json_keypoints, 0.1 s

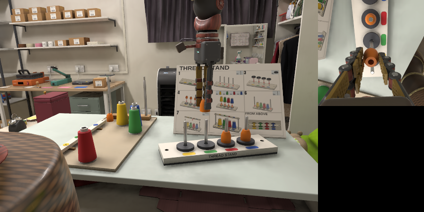R 527 -368 976, 0 1 -100, -95 -32 0, 30. Base. Camera -169 -351 1142, 95 18 -25, 17 -98 -3
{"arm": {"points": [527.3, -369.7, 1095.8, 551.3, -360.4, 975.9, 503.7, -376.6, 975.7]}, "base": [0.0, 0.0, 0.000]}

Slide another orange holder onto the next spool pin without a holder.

{"arm": {"points": [527.3, -374.7, 1082.4, 549.1, -367.0, 962.5, 505.9, -381.7, 962.3]}}
